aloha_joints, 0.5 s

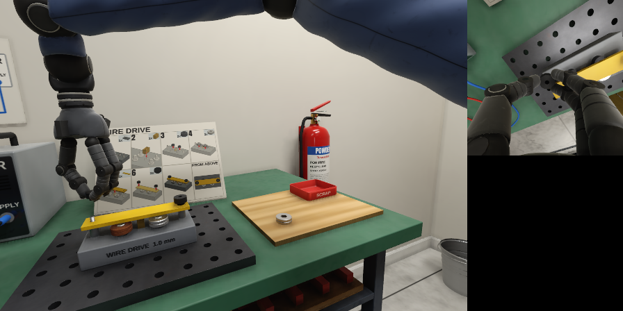R joints -36 138 31 85 -77 38 -59, 790 -540 122, 0 0 -100, -100 6 0, 18, tips 0 -20 175, 15 20 177, -15 21 178. Torso joints 480. Base. Camera 408 -115 266, 14 -97 -18, -99 -13 -6
[-0.627, 2.412, 0.541, 1.484, -1.346, 0.665, -1.033, 0.12, 0.000, -0.020, 0.175, 0.015, 0.020, 0.177, -0.015, 0.021, 0.178, 0.480, 0.000, 0.000, 0.000]

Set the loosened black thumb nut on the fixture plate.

[-0.708, 2.373, 0.636, 1.390, -1.429, 0.611, -0.134, 0.02, 0.000, -0.004, 0.168, 0.015, 0.005, 0.173, -0.015, 0.007, 0.172, 0.478, 0.000, 0.000, 0.000]
